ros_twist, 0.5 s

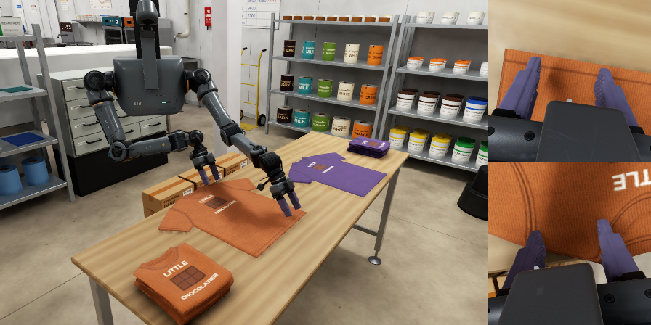R 394 225 39, 40 29 -87, 58 -81 0, 59. L 737 477 44, 46 34 -82, 59 -81 0, 61. Base. Camera 1746 -48 730, -87 28 -40, 29 96 2

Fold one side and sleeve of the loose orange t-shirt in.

right_twist: {linear: {x: -0.003, y: 0.003, z: -0.036}, angular: {x: 0.00, y: 0.00, z: 0.00}}
right_gripper: {position: 0.059}
left_twist: {linear: {x: 0.009, y: 0.007, z: -0.044}, angular: {x: 0.00, y: 0.00, z: 0.00}}
left_gripper: {position: 0.061}
cmd_vel: {linear: {x: 0.000, y: 0.000}, angular: {z: 0.000}}
